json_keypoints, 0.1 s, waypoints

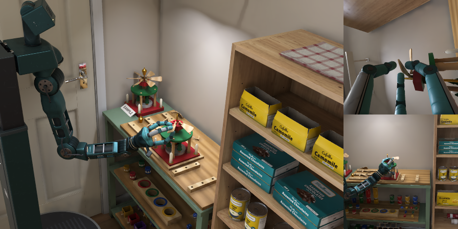R 490 -322 203, 84 -40 37, 55 57 -61, 25, tips 0 -21 153, 18 10 152, -18 10 153. Base. Camera -423 -1644 1193, 50 71 -50, 83 -55 4
{"arm": {"points": [390.0, -274.0, 158.4, 478.2, -335.2, 216.5, 502.6, -309.6, 189.1], "thumb": [0.0, -20.6, 152.5], "index": [17.9, 10.3, 152.5], "middle": [-18.0, 10.4, 152.6]}, "base": [0.0, 0.0, 0.000]}

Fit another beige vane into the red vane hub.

{"arm": {"points": [379.1, -268.6, 152.3, 467.5, -329.5, 210.2, 491.5, -304.4, 183.2], "thumb": [0.0, -20.0, 152.1], "index": [17.3, 9.9, 152.8], "middle": [-17.6, 10.4, 152.8]}}
